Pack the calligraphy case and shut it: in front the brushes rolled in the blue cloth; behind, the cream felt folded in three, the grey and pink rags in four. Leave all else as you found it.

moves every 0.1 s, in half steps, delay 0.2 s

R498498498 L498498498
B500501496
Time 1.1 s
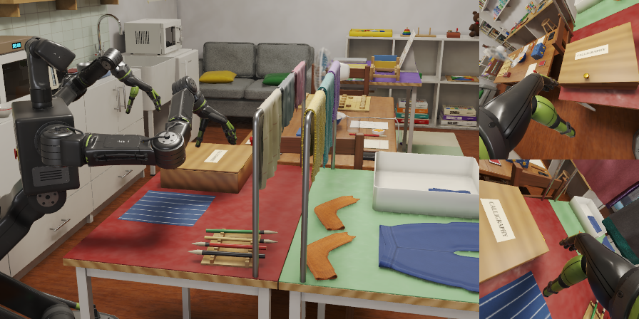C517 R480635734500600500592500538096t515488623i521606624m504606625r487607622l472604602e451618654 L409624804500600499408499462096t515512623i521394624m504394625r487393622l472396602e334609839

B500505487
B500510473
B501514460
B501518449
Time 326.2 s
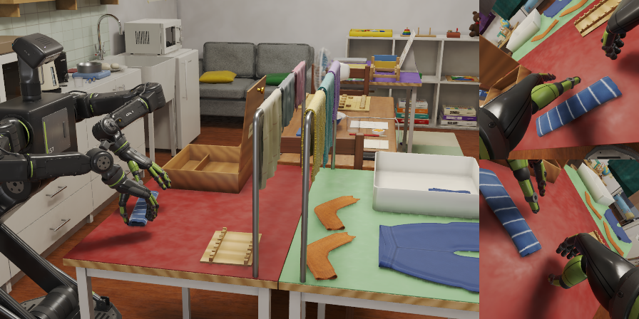C517 R426671658500600500589500546050t515514625i521579626m504580625r488580622l473582609e341615607 L420667704500600498400500501081t552481624i521388621m504383624r486381617l466385594e422605775

Lt476521497r501509503l503504503
Lt490510497l502504503
L500500502t496499500i500501500m500501500r500505500l501505504
L500506502t498499500i500503501m500503500l501505503
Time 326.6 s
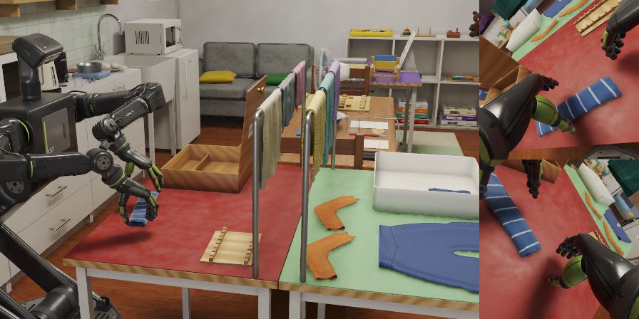C517 R426671658500600500589500546050t515514625i521579626m504580625r488580622l473582609e341615607 L420667704500600498400500501096t516511623i521394624m504394625r487393622l471394601e422605775

L500514502t499496501i500504501m500505500r500505500l501504502
L498520502m500505500
L498524502t500494501m499500500r500504500l500503502
L500528502500498500500t500497500m500503500r500503500l500499500
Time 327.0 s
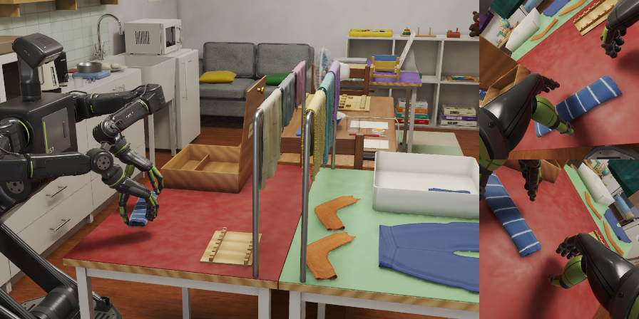C517 R426671658500600500589500546050t515514625i521579626m504580625r488580622l473582609e341615607 L420671704500600498400500501092t515507624i521403627m504399625r487399622l472399604e422606775

L500530502t500497500i500498499m500505500r500504500l500500501
L500530502i500497499m500505500l500503501
L500528502t500498500m500504500r500502500l500502501
L500522502m500502500l500503502
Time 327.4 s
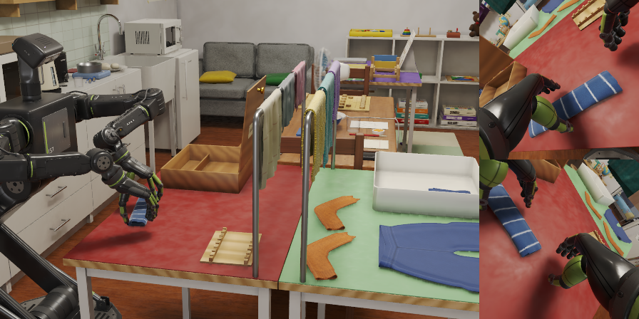C517 R426671658500600500589500546050t515514625i521579626m504580625r488580622l473582609e341615607 L420677704499600498400499501085t515503625i521405627m504403625r488403622l472400605e422611774

L500518502r500501500
L498514502t500499500i500493498
L498506502t500495501i500495499m500501500
Lt500500499i500497499
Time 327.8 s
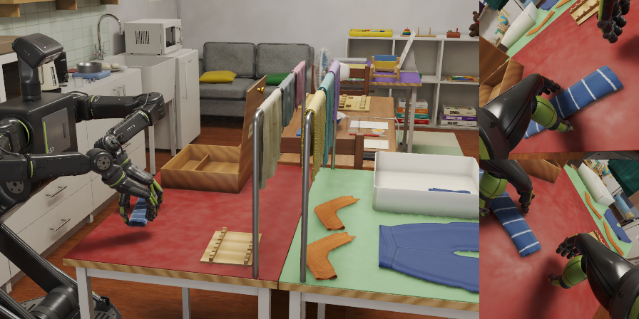C517 R426671658500600500589500546050t515514625i521579626m504580625r488580622l473582609e341615607 L420682704499600498400499500083t515501625i521403627m504404625r488404622l472403606e423614774

Lt500501500i500499499
Li500501499
Lt500501500i500502499
Lt500496500i500504500m500505500r500505500l500504502
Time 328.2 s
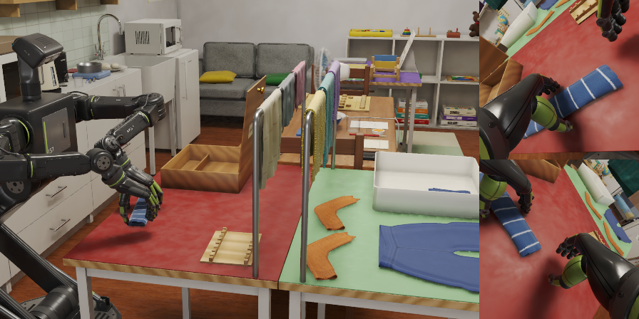C517 R426671658500600500589500546050t515514625i521579626m504580625r488580622l473582609e341615607 L420682704499600498400499500083t515502625i521402626m504405625r488404622l472403606e423614774

Li500505500
Lt500496500i500505500m500505500r500505500
Lt500496500i500504500m500505500r500505500l501504501
Lt500496500i500504500m500505500r500505500
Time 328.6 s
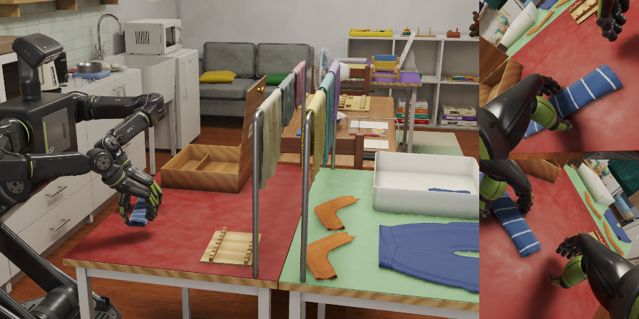C517 R426671658500600500589500546050t515514625i521579626m504580625r488580622l473582609e341615607 L420682704499600498400499500073t515497625i521408625m504411625r488410622l472407608e423614774

Lt500496500i500505500m500505500r500505500l500507501
Lt500496500m500505500r500505500l500507501
Lt500496500i500504500m500505500r500505500l500506500
Lt500496500i500505500m500505500r500505500l500504500
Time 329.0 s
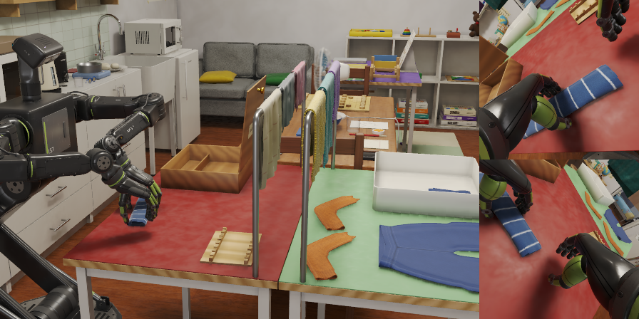C517 R426671658500600500589500546050t515514625i521579626m504580625r488580622l473582609e341615607 L420682704499600498400499500064t515493625i521413625m504416625r488415622l473415609e423614774

Lt500496500m500505500r500505500l500504500
Lt500496500i501505500m500505500r500505500l500505500
Lt500496500i501505500m500505500r500505500
Lt500496500i500505500m500505500r500505500l500504500
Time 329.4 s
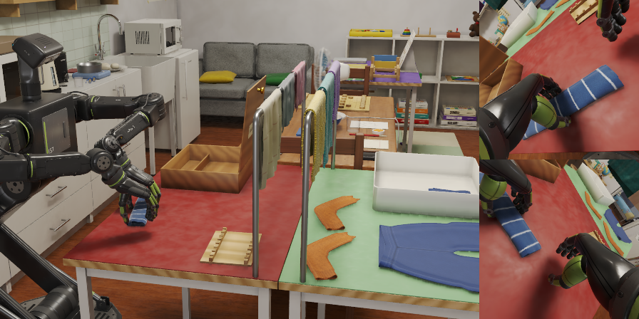C517 R426671658500600500589500546050t515514625i521579626m504580625r488580622l473582609e341615607 L420682704499600498400499500053t515488625i521418625m504422626r488422622l473421609e423614774

Lt500496500i500505500m500506500r500505500l500505500
Lt500495500i500505500m500506500r500505500
Li500505500m500506500r500505500l500505500
Lt500494500i500505500m500507499r500505500l500505500
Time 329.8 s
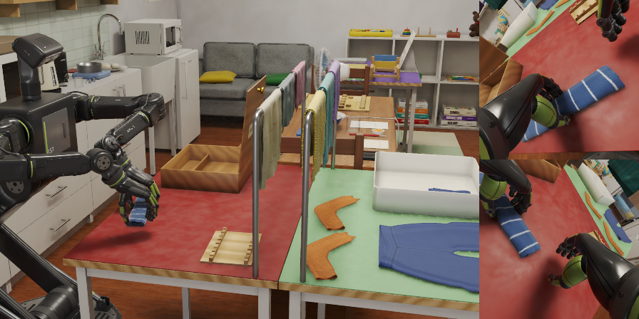C517 R426671658500600500589500546050t515514625i521579626m504580625r488580622l473582609e341615607 L420682704499600498400499500046t515486625i521424625m504426626r488428622l473427609e423614774

Lt500499500i500505500m500502499r500505500l500505500
Li500506500r500505500l500505500
Li500506499r500506500l500505500
Li500507500r500506500l500505500
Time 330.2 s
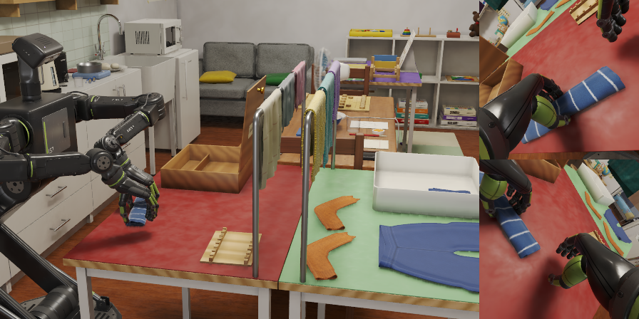C517 R426671658500600500589500546050t515514625i521579626m504580625r488580622l473582609e341615607 L420681704499600498400499501044t515488625i521429626m504428626r488433622l472433609e423614774

Lr500506499l500505500
Li500506500r500507499l500505500
Lt500495500i500504499m500501500r500501499l500499500
Lt500490499i500506498m500502499l500496500
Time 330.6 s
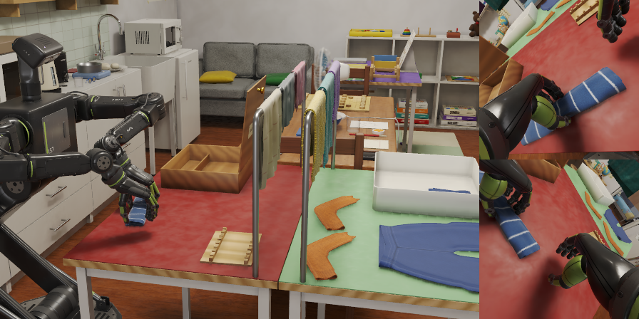C517 R426671658500600500589500546050t515514625i521579626m504580625r488580622l473582609e341615607 L421681704500600498400500500044t515490625i521433626m504428625r487437622l472440609e423613774

Lt500485498i500507498m500503499
Lt500484498i499508498m500503499r500501500l500499500
Lt500490499m500502500r500502500
L500500502t500494500i500504500m500503500r500503500l500503500
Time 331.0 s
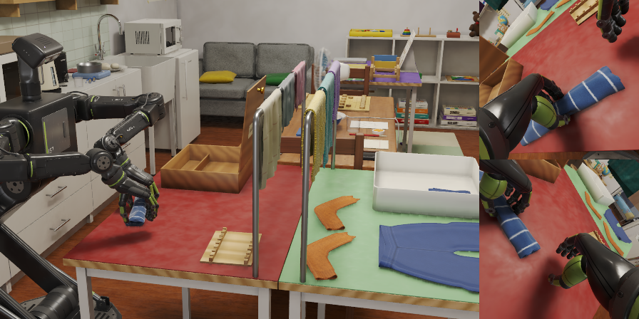C517 R426671658500600500589500546050t515514625i521579626m504580625r488580622l473582609e341615607 L420682704499600498400499500027t515477623i521439624m504431624r487437621l472436609e423614774

Lt500495500i500504500m500504500r500503500
Lt500494499i500505499m500504500r500503500l501503500
Lt500493499i500506499m500504500r500504500l501504500
Li500506499m500503500r500504500
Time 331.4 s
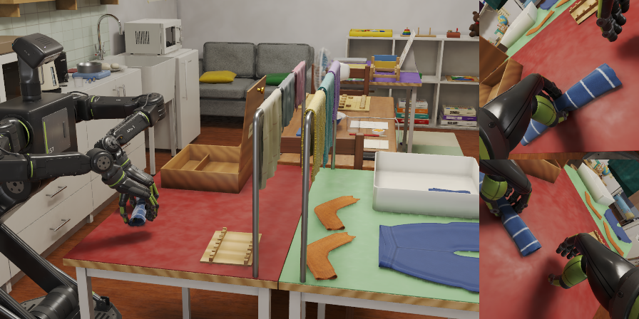C517 R426671658500600500589500546050t515514625i521579626m504580625r488580622l473582609e341615607 L420682704499600498400499500022t515475624i521441625m504435625r487440622l472439609e423614774

Lt501493499i500506499m500503500r500504500l500503500
Lt500495499i500505499r500504500l500503500
L498498502i500505499m500502500
L498492502t500494499i500505499l500502500
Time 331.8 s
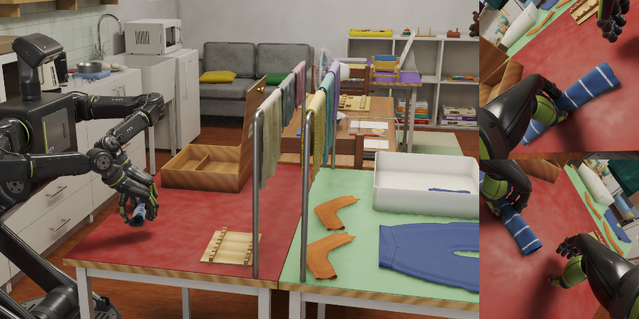C517 R426671658500600500589500546050t515514625i521579626m504580625r488580622l473582609e341615607 L420681704500600498400500500017t515473624i521443625m504439625r487444622l473443609e423614774

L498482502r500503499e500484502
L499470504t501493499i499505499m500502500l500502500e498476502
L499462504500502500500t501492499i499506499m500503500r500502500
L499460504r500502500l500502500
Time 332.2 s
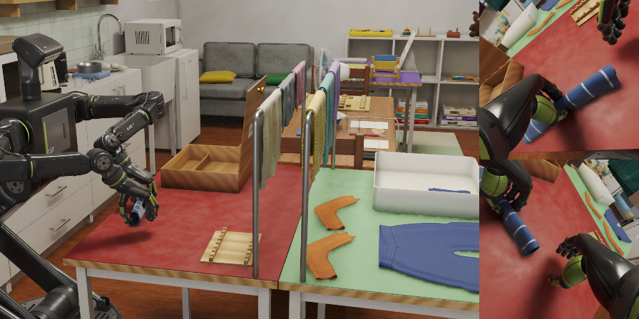C517 R426671658500600500589500546050t515514625i521579626m504580625r488580622l473582609e341616607 L420678704499600498400499501013t515471623i521445625m504440625r487447622l472445609e422611774

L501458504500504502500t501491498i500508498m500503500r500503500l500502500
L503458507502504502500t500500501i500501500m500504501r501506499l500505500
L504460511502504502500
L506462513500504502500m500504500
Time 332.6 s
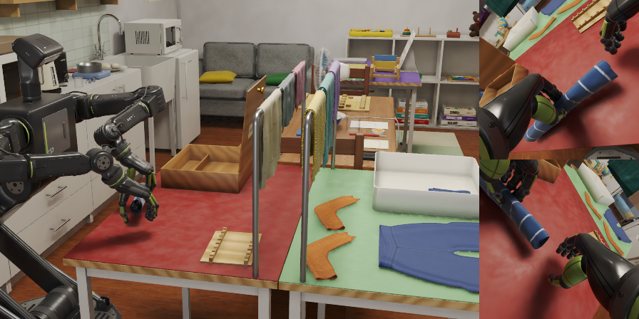C517 R426671658500600500589500546050t515514625i521579626m504580625r488580622l473582609e341616607 L421669704498600499400498503011t515470624i521445626m504444625r487449622l472448610e422606776

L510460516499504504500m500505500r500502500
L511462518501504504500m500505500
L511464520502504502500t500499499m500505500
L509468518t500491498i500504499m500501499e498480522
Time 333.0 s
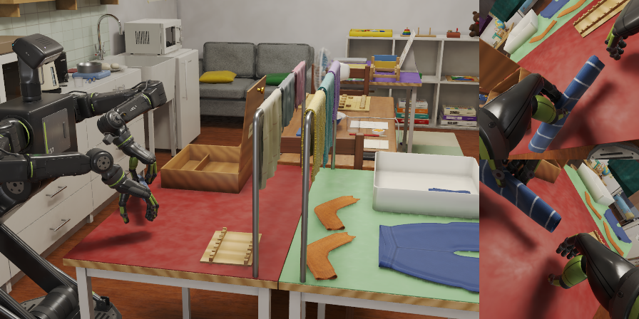C517 R426671658500600500589500546050t515514625i521579626m504580625r488580622l473582609e341616607 L423661708496600499400496507009t515472625i521446626m504450626r487452622l472451609e422603782

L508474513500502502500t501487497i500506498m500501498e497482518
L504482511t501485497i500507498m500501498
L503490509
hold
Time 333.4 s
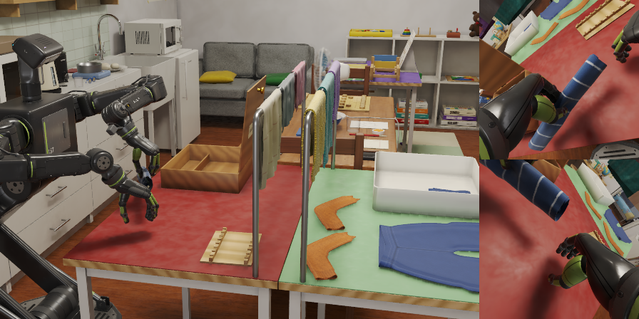C517 R426671658500600500589500546050t515514625i521579626m504580625r488580622l473582609e341616607 L425656710495600499400495508004t516468624i521447626m504450625r487451623l472451609e422599786

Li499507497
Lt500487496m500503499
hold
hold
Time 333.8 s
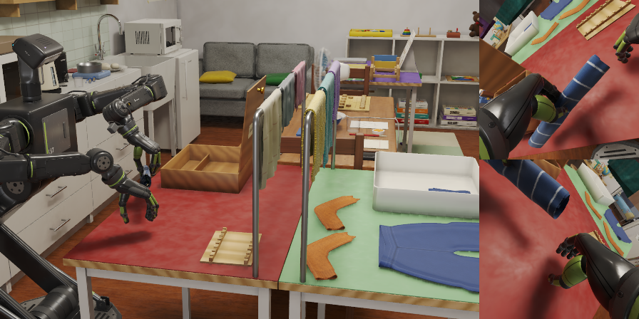C517 R426671658500600500589500546050t515514625i521579626m504580625r488580622l473582609e341616607 L425656710495600500400495508004t516468625i521448625m504450625r487451623l472451609e422599787

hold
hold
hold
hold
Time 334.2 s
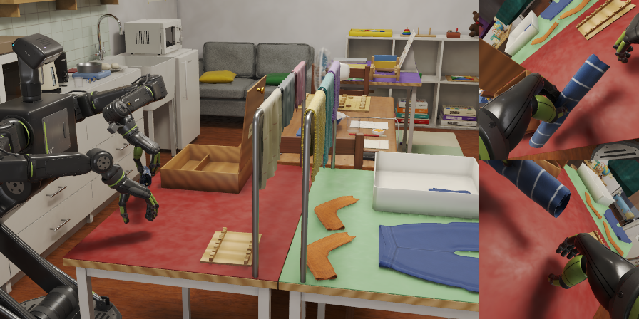C517 R426671658500600500589500546050t515514625i521579626m504580625r488580622l473582609e341616607 L425656710495600500400495508003t516467624i521447625m504450625r487451623l472451609e422599787

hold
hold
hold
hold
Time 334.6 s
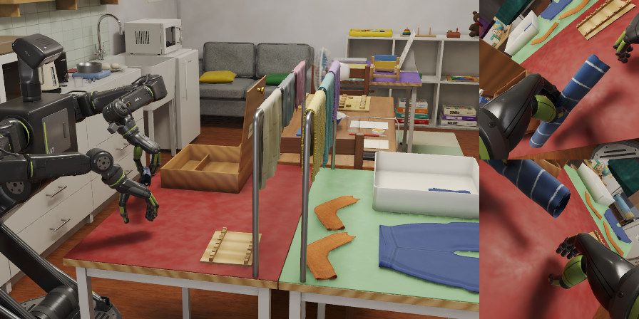C517 R426671658500600500589500546050t515514625i521579626m504580625r488580622l473582609e341616607 L425656710495600500400495508003t516467624i521447625m504450625r487451623l472451609e422599787

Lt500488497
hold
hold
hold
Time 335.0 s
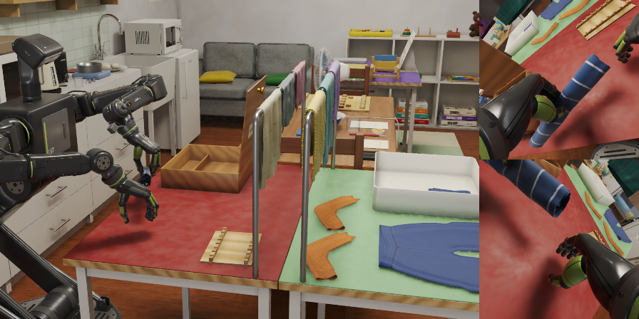C517 R426671658500600500589500546050t515514625i521579626m504580625r488580622l473582609e341616607 L425656710495600500400495508003t516467625i521448625m504450625r487451623l472451609e422599787

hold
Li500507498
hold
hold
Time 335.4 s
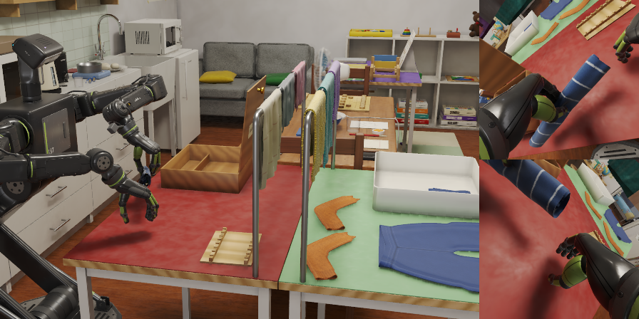C517 R426671658500600500589500546050t515514625i521579626m504580625r488580622l473582609e341616607 L425656710495600500400495508004t516467625i521447626m504450625r487451623l472451609e422599787

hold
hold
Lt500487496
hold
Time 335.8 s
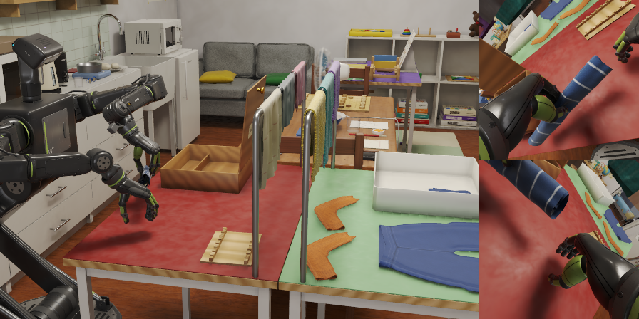C517 R426671658500600500589500546050t515514625i521579626m504580625r488580622l473582609e341616607 L425656710495600500400495508004t516468625i522447626m504450625r487451623l472451609e422599787

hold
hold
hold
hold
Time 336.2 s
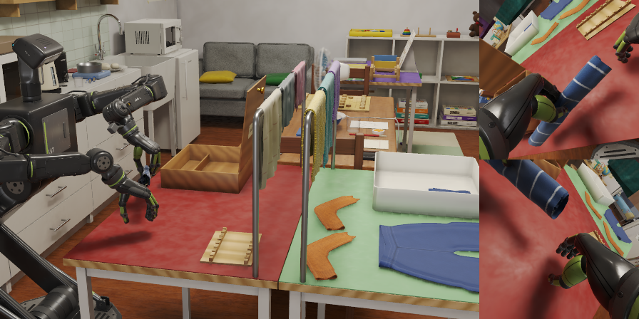C517 R426671658500600500589500546050t515514625i521579626m504580625r488580622l473582609e341616607 L425656710495600500400495508004t516468625i522447626m504450625r487451623l472451609e422599787

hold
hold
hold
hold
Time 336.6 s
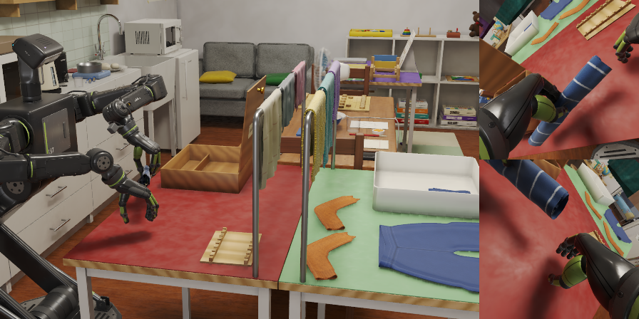C517 R426671658500600500589500546050t515514625i521579626m504580625r488580622l473582609e341616607 L425656710495600500400495508004t516468625i522447626m504450625r487450623l472451609e422599787

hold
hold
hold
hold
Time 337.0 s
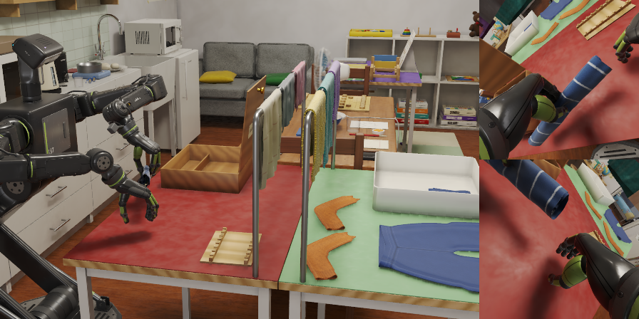C517 R426671658500600500589500546050t515514625i521579626m504580625r488580622l473582609e341616607 L425656710495600500400495508004t516468625i522447626m504450625r487450623l472451609e422599787

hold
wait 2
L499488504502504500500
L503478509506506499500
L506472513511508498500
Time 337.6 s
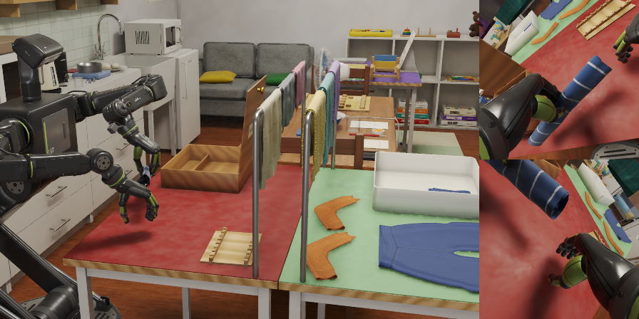C517 R426671658500600500589500546050t515514625i521579626m504580625r488580622l473582609e341616607 L425655710495600500401495509004t516468625i522447626m504450625r487450623l472451609e422599787

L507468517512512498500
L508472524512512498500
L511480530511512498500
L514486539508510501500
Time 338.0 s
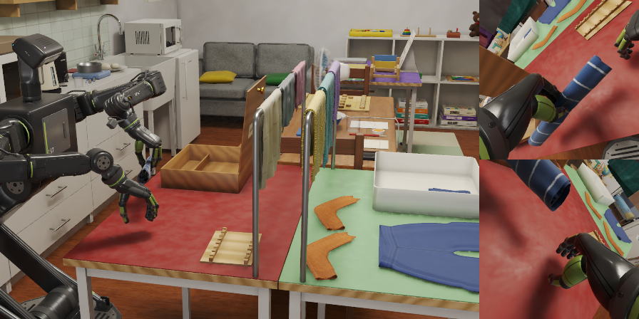C517 R426671658500600500589500546050t515514625i521579626m504580625r488580622l473582609e341616607 L427650714496600509401495516004t516468625i522447626m504450625r487450623l472451609e421595789

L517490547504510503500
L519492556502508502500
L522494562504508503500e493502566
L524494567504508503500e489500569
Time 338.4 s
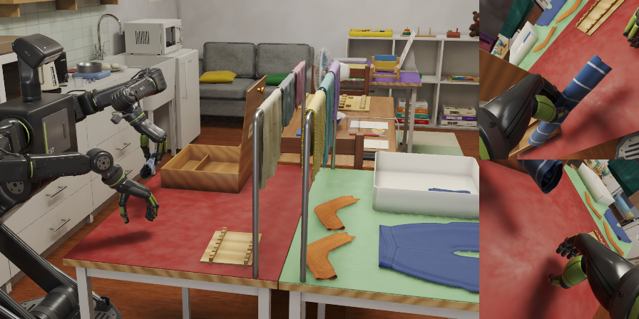C517 R426671658500600500589500546050t515514625i521579626m504580625r488580622l473582609e341616607 L431648724496599513403493523004t516468625i522447626m504450625r487450623l472451609e420595799

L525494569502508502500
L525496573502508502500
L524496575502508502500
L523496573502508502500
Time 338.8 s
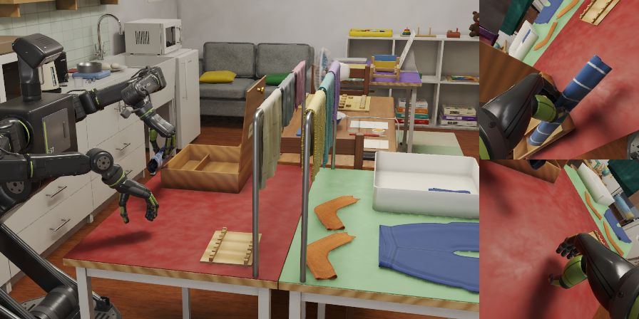C517 R426671658500600500589500546050t515514625i521579626m504580625r488580622l473582609e340616607 L437647741495599515405491530004t516467625i522447626m504450625r487450623l472451609e417597816

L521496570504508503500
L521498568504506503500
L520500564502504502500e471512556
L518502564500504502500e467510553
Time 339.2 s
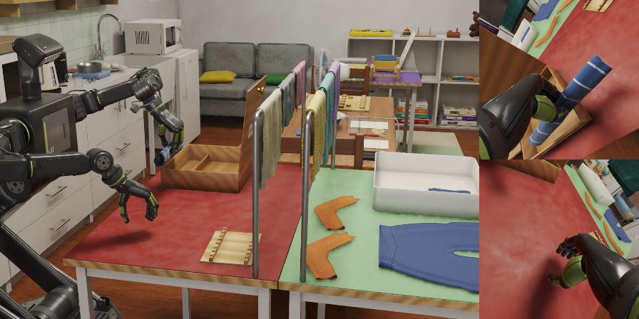C517 R426671658500600500589500546050t515514625i521579626m504580625r488580622l473582609e340616607 L442647755494598517407489535004t516467625i522447626m504450625r487450623l472451609e411600830

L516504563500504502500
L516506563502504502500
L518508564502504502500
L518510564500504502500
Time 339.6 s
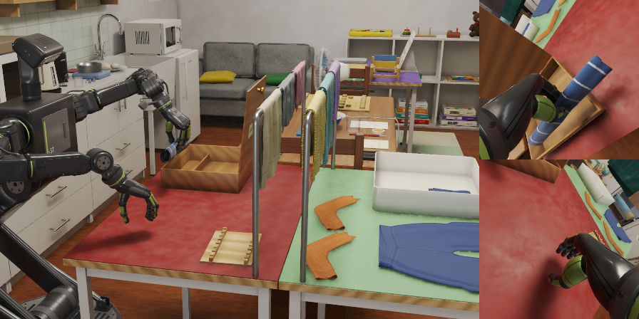C517 R426671658500600500589500546050t515514625i521579626m504580625r488580622l473582609e340616607 L446648769493598518408487537004t516467625i522447626m504450625r487450623l472451609e404604841

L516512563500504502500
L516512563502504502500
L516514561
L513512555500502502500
